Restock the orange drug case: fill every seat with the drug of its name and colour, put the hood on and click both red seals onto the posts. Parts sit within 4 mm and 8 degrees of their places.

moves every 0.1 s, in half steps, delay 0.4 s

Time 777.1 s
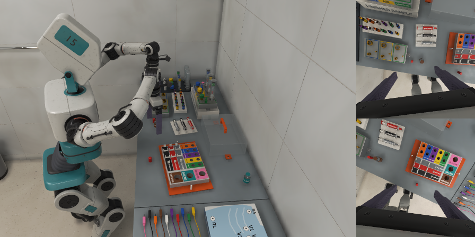C535 R479690509500600500540500408128e463634436 L473688584500600500540500408128e411640622

hold
R500494500 L500494500
R500482500e500482500 L500480500e500482500
R500464500e500464500 L500464500e500464500
R500452500e500456500 L500454500e500456498
R500452500e500458502 L500452500e500456498
R500456500e500458500 L500456500e500458498
R500460500e500458500 L500460500e500460500
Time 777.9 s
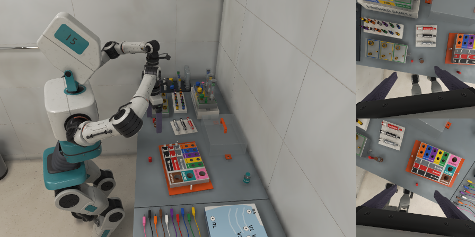C535 R479684509500600500540500408128e463630436 L473682584500600500540500408128e411636622

R500468500e500462498 L500470500e500464502
R500484500e502476498 L500484500e499476504
R500498500
hold
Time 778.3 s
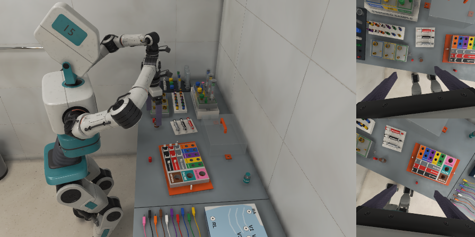C535 R479674509500600500540500408128e463621437 L473672584500600500540500408128e411626622

L500500500
hold
hold
B505500507
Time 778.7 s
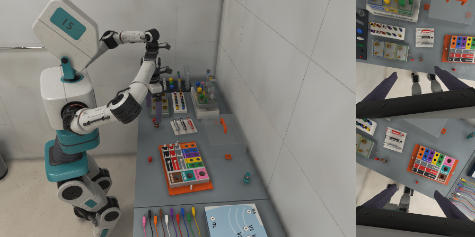C535 R479673509500600500540500408128e463618436 L473672584500600500540500408128e411623622

B514500521
B525501537
R503502505 B535502551
L501502504 B542502561
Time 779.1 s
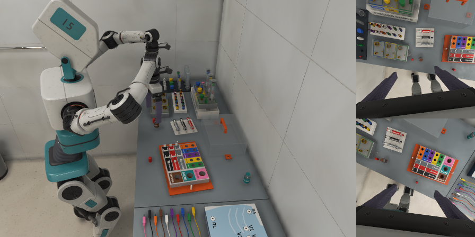C535 R480673511500600500541500409128e464618437 L473671586500600500541500409128e411623623

R501500504 B545502566
L499500502 B544503565
B541503560
B535502552
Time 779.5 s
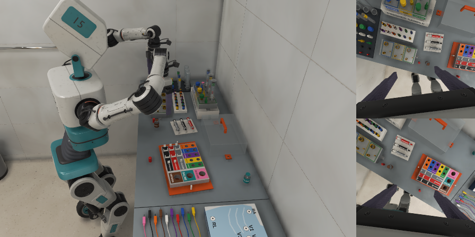C535 R492673533500600500553500415128e488618458 L475671606500600500553500415128e408623634

B526501539
B515500522
R499498495 L499498495 B504500506
L501498494 B500500492
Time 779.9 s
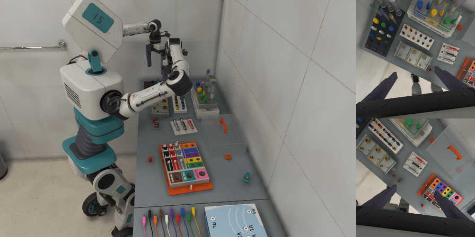C535 R504673565500600500568500427128e513618491 L473672634500600500568500427128e402623649

L500498496 B500500481
B502500472
R503502499 B503500463
L501500498 B504500454
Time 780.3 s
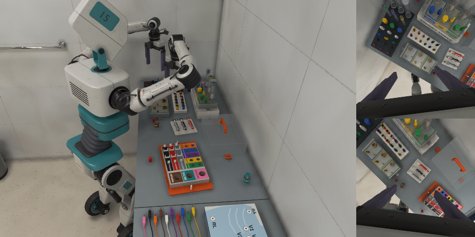C535 R505673570500600500570500429128e517618497 L473671638500600500570500429128e402623651

B505500446
R501500498 L503500499 B505500439
B505499433
L501500498 B506499428
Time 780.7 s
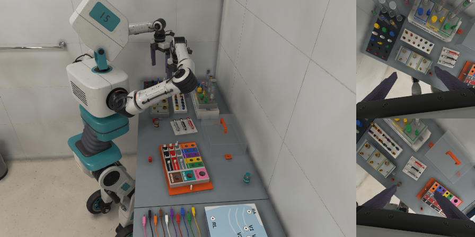C535 R509673556500600500560500420128e512618484 L486671628500600500560500420128e415623651

B506500424
B506500422
B506500422
B506499422
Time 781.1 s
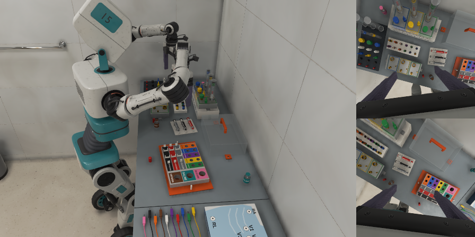C535 R512673537500600500545500411128e501618464 L503671612500600500545500411128e439623647

B506499423
B506500427
B505500432
B505500437
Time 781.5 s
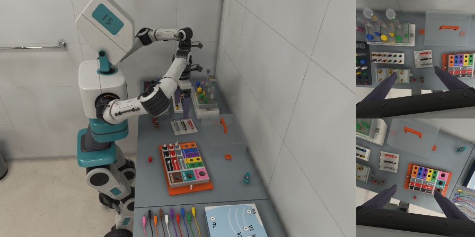C535 R511673512500600500522500402128e482618444 L519672587500600500522500402128e466623636

B505500444
B504500452
B503500461
L499498503 B502500470
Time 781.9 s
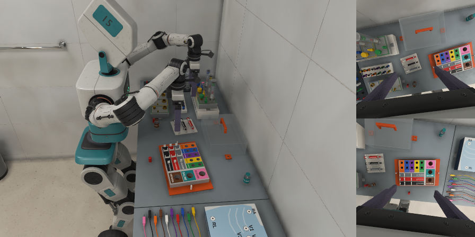C535 R503673488500600500499500400128e461618430 L529672559500600500499500400128e487623621

B501500480
R501500502 B501500490
R501500504 L501500502
hold
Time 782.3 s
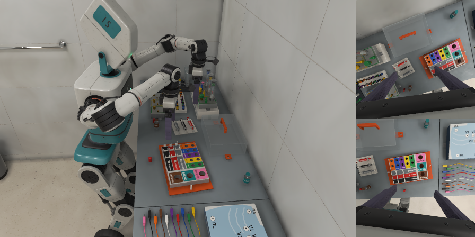C535 R498673479500600500488500401128e448618424 L531671546500600500488500401128e497623610

hold
hold
hold
hold
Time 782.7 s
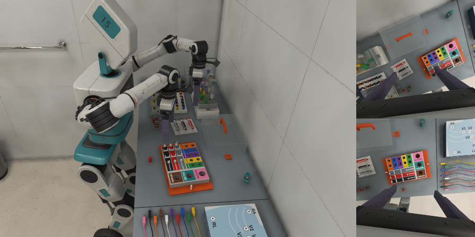C535 R498673478500600500486500401128e447618424 L532671545500600500487500401128e499623609

E503500
E522501
E551503
E581504
E597505
E591504
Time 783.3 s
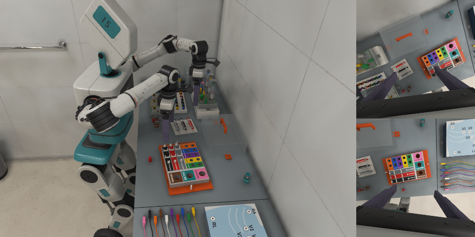C535 R498673477500600500486500401128e447618424 L532671544500600500487500401128e499623609

E564503
hold
hold
hold
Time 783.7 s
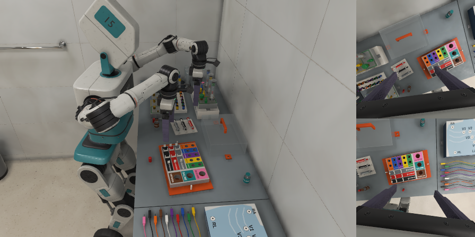C535 R498673477500600500486500401128e447618424 L532671544500600500487500401128e499623609

hold
hold
hold
R494486487 L498490518500500500460
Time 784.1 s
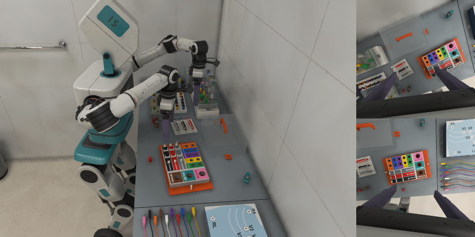C535 R498673477500600500486500401128e447618424 L532671544500600500487500401128e499623609

R488480468 L493484537500498500460
R478510449 L490502563500496500460
R470550434 L488528581500496500500
R469570426 L487540589500496502500
R469572426e443558455 L487542591502494502460
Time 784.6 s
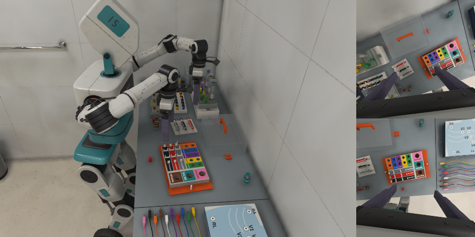C535 R496671473500600500486500401128e444618422 L531670550500600500487500401128e498623613

R469572426 L487542591502494500460
R469572426 L485542591500496500462
R469572426 L487542591500496502500e460528576
R470566430 L487542591502494502500
